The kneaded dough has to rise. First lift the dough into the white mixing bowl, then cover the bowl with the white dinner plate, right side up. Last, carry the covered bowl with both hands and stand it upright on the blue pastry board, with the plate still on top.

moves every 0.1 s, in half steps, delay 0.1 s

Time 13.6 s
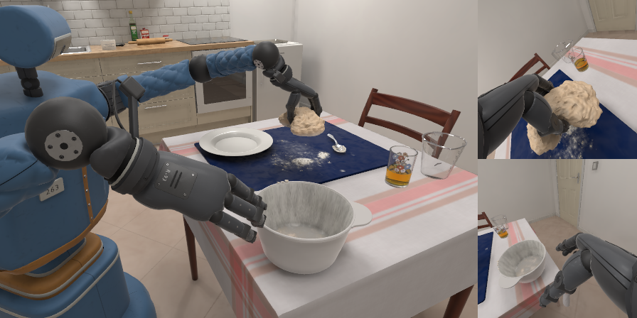C526 R495570343522573565591507460095t517491623i529603625m506603625r482603621e389564308 L545578464505600499402505482044t517484624i526423625m506424625r484417621e469548520

R553582468531504490500 L481470406500528496500t500496500m500504499e511486446
R551582476531504490500 L479472405500528496500t500496500i500502500m500503499e509488445
R548580486527504490500 L479476405498530496500e511492442
R542572492524504491500 L481482401498530496500t501493499m500504499e507494440
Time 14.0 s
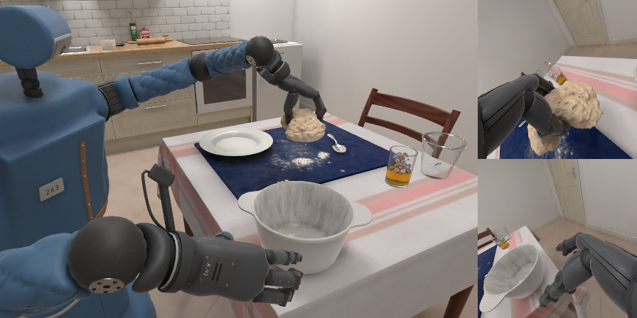C526 R507588338528555579591510460095t517491623i529603625m506603625r482603621e394578312 L541573442508600498400508504047t516487624i526423625m506424625r484417621e471546509

R529548498518504492500 L480480403499528495500t501490499i500504499
R517530503512502495500 L478484404500528496500t501489499i500505499m500505499
R508516502 L479490405500528496500t500491499
R502504504 L480492403499528495500i500503500m500504499
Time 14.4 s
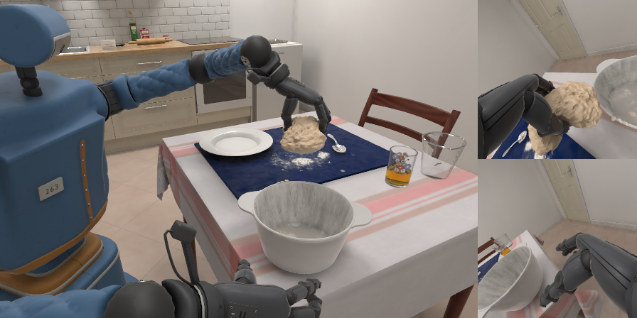C526 R512597338531545583591511460095t517491623i529603625m506603625r482603621e397584317 L538571420510599496404511525045t517485624i526423625m506425625r484417621e471545496

L479494402499528497500t500494500
L479498402499526497500t500495500i500502500m500503499e491502421
L479506405499522495500t500496500i500502500
L482510408499518495500
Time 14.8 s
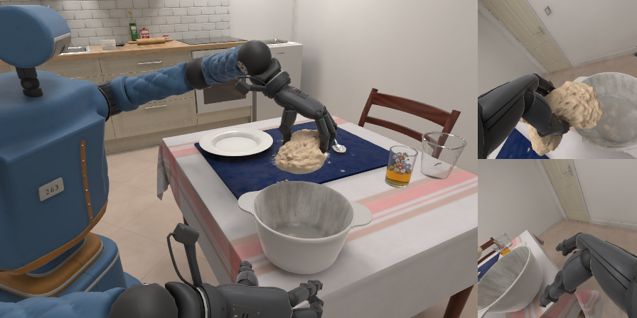C526 R512597338531546583591511460095t517491623i529603625m506603625r482603621e398585316 L534572398512599494411514543047t517487624i526423625m506424625r484417621e470545480

L481512417499514497500t500493499
L483514430498508499500t501491499i500504499m500504499
L487512451498504499500
L490508469
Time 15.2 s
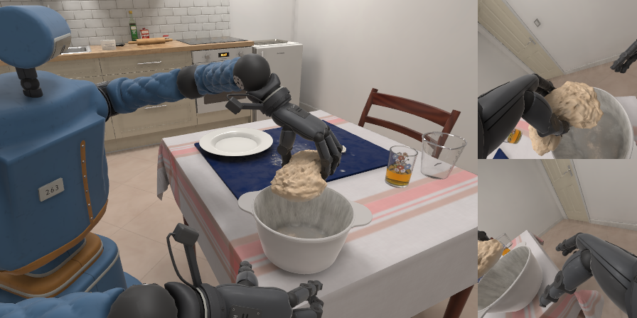C526 R512597337531546583591511460095t517491623i529603625m506603625r482603621e397585316 L531577381512599492415514550046t517486624i526423625m506424625r484417621e466548466

L494502487
Lt500493500i500503500
L498494503i500502500
Lt500494500
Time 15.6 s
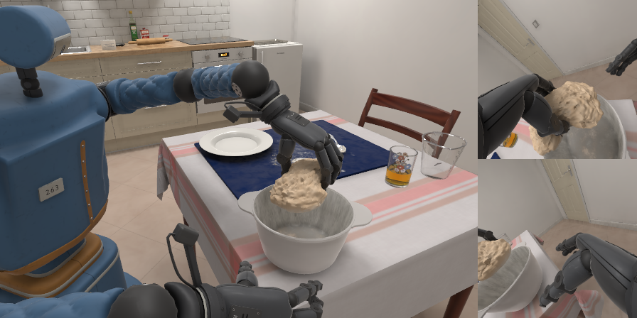C526 R512597338531546583591511460095t517491623i529603625m506603625r482603621e397585316 L531577379513599492415515550046t517486624i526423625m506424625r484417621e465549463

L495494504
Lt500494499m500503499
hold
Lt500491499i500504500m500504499
Lt500490499r500501500
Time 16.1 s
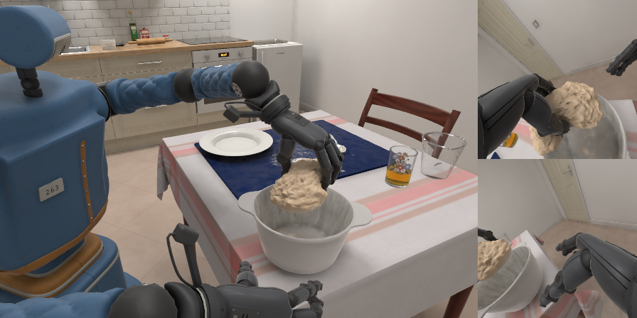C526 R512597337531546583591511460095t517491623i529603625m506603625r482603621e397585316 L531577379513599492415515550046t517486624i526423625m506424625r484417621e465549463

R496492507 L498494508
L497496510t501493499i500503499
R495492504 Lt501494499i500502499
Lt500495500
Lt500495500m500503499
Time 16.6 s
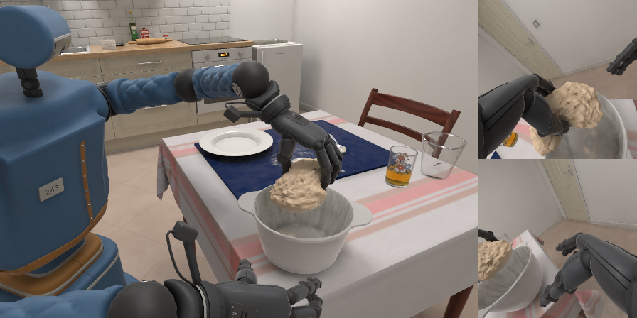C526 R512596338531546583591511460095t517491623i529603625m506603625r482603621e397584316 L531578380513599492415515550046t517486623i526423625m506425625r484417621e466549464

Lt500493500i500503500
R498496503 L496500502502500501500t500490499i500504500m500504499
L495508501t501488499i500505500m500505499r500501500
L493524500502502501500t501490499
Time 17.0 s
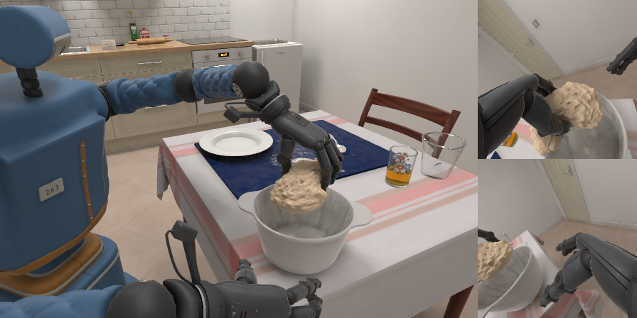C526 R512596338531546583591511460095t517491623i529603625m506603625r482603621e397584316 L531579380512599493415514550045t517486624i526423625m506425625r484417621e466550463

L495542501502502504500t500492499i500503499m500504499
L496556502502500504500t500494499i500502499m500503499
L496562502502500504500t500495500i500501500e502530492
L495564504504500505500t500496500e499530490
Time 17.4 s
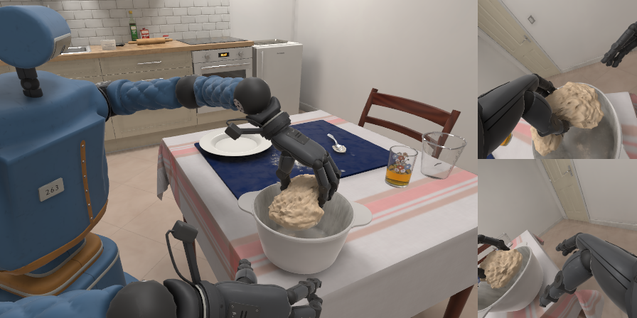C526 R512596338531546583591511460095t517491623i529603625m506603625r482603621e397585316 L530592379509599495415511551045t517486624i526423625m506425625r484418621e467555464

L497562505504500505500e496534486
L496554502502500504500e495534485
L498548503501500503500e495530488
L496538502501500503500t500492499i500503499
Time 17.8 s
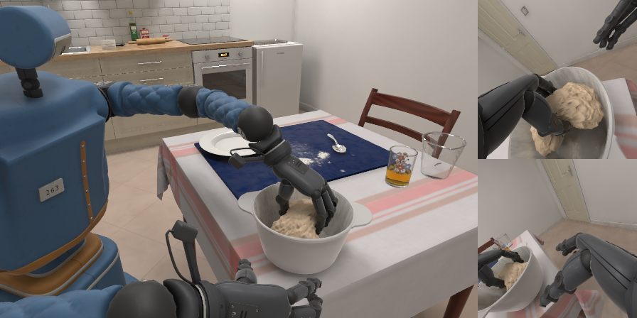C526 R512596338531546583591511460095t517491623i529603625m506603625r482603621e397585316 L530604380507600497414507551047t517487624i526423625m506425625r484418621e467562463

L498528503501500503500
L495520504501500503500
L497514505t500494499
L498506503
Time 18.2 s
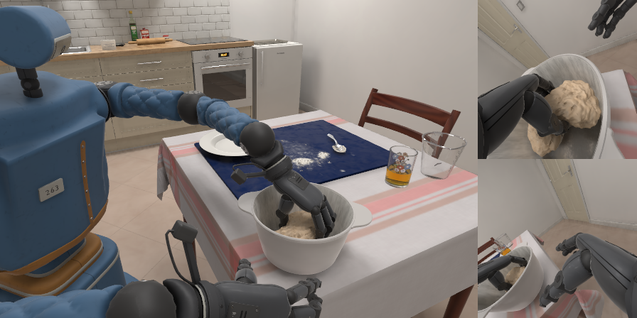C526 R512596338531546583591511460095t517491623i529603625m506603625r482603621e397585316 L531611380504600497414505551045t517485624i526423624m506425625r484418621e467565462

hold
L495496504
hold
hold
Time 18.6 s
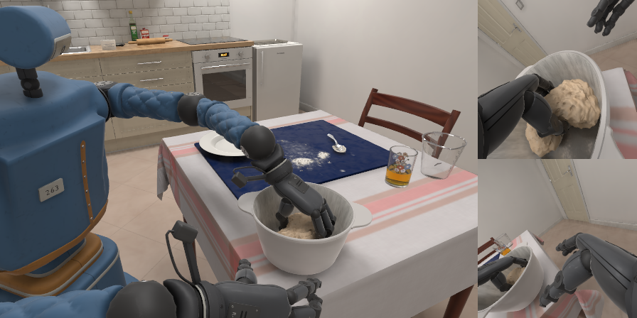C526 R512596338531546583591511460095t517491623i529603625m506603625r482603621e397585316 L530612379504600497414505551045t517485623i526423624m506425625r484418621e467565462

L497498505t500497501i500500501m500499500r500499500
Lt500506501i501492501m500491500r499494500
L496498502t500514500i501485500m500483500r499489500
L496496502t500515499i501485499m500483499r499489500
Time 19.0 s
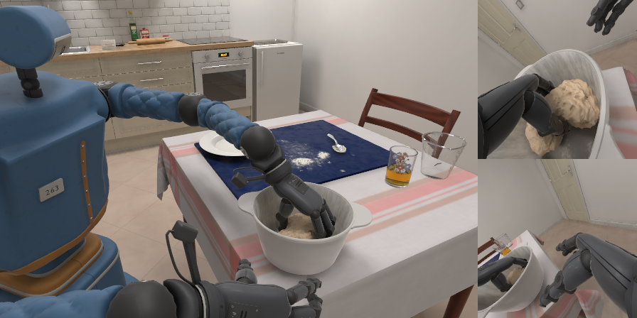C526 R512596338531546583591511460095t517491623i529603625m506603625r482603621e397585316 L531612380505600497414505551059t517491624i527415625m506416625r484412621e467565462

Lt500513499i501489499m500487499
Lt500505500i500496500m500495500
hold
hold
L495488504
